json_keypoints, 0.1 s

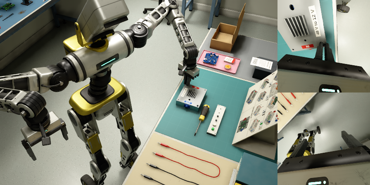R 310 -394 1199, 0 0 -100, 0 -100 0, 110. L 214 431 905, 0 1 -100, -100 0 0, 8. Base. Camera 936 -515 2005, -54 45 -71, 65 76 -2
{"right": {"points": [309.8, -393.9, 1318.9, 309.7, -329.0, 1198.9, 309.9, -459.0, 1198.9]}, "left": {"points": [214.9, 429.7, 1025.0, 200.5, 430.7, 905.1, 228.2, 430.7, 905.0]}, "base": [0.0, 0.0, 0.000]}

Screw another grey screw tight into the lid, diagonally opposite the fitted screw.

{"right": {"points": [309.8, -394.1, 1318.9, 309.8, -329.1, 1199.0, 309.9, -459.1, 1198.9]}, "left": {"points": [214.0, 430.0, 1025.0, 205.3, 435.3, 905.0, 222.9, 425.7, 905.0]}}
